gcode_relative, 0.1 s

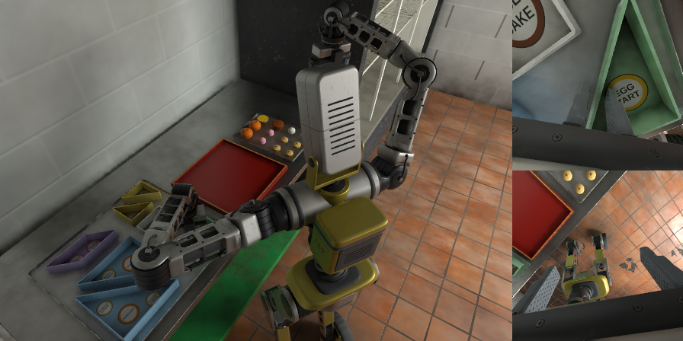R 363 -176 432, 0 0 -100, 0 -100 0, 110. L 248 379 34, 0 0 -100, -22 -97 0, 22. Base. Camera -485 455 1031, 65 -28 -70, -41 -91 -1

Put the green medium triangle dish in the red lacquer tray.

T2 G91 G1 X-0.1 Y-0.1 Z0.7 A0.0 B0.0 C0.0 S0.4
